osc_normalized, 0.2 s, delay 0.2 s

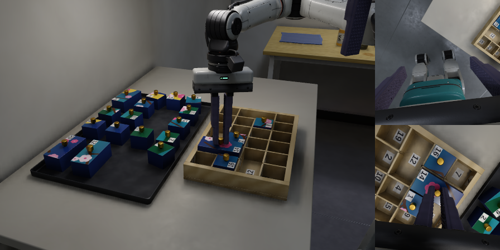R 335 -405 73, 4 11 -99, 95 -32 0, 13. L 301 -53 362, 0 0 -100, 0 -100 0, 128. Base. Camera 670 203 484, -33 -81 -48, -92 38 -1

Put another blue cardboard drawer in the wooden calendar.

[0.000, 0.000, -0.022, 0.000, 0.000, 0.000, 1.00, 0.000, 0.000, 0.000, 0.000, 0.000, 0.000, -1.00, 0.000, 0.000, 0.000]
